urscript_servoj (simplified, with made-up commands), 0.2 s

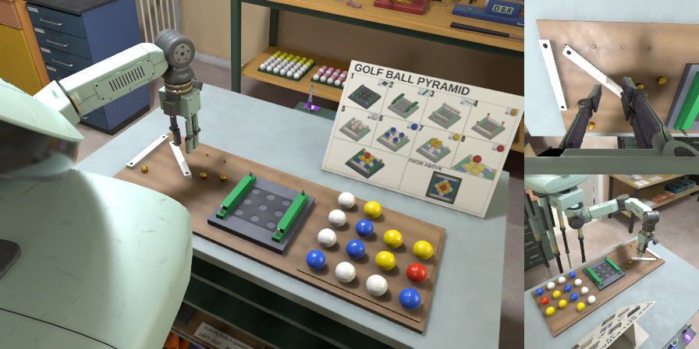R joints -54 105 77 90 74 102 -26, 746 61 93, -1 -1 -100, -23 -97 1, 33. Torso joints 593. Base. Camera -50 -296 703, 75 14 -64, 22 -98 4
servoj([-0.9463, 1.8397, 1.3511, 1.5756, 1.2832, 1.7787, -0.4539])
rq_move(185)
set_torso([0.593])
set_base([0.000, 0.000, 0.0000])

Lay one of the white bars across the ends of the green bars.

servoj([-0.9761, 1.8461, 1.3966, 1.4695, 1.3055, 1.7642, -0.3080])
set_torso([0.594])
set_base([0.000, 0.000, -0.0001])
